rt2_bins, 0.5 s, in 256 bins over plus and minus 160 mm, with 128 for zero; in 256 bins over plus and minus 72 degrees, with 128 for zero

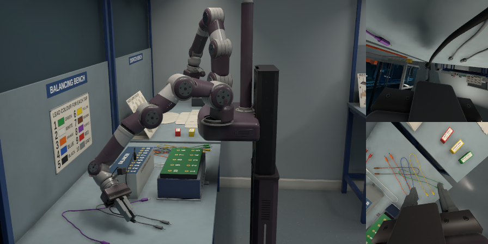R 243 -450 331, 21 -14 -97, -57 -82 0, 50. L 351 522 57, -64 53 -56, -63 -78 -1, 10. Base. Camera 18 1728 696, 11 -96 -24, -99 -11 -2

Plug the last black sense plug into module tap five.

0 128 128 128 128 128 128 120 128 127 240 128 128 128 255 128 128 128
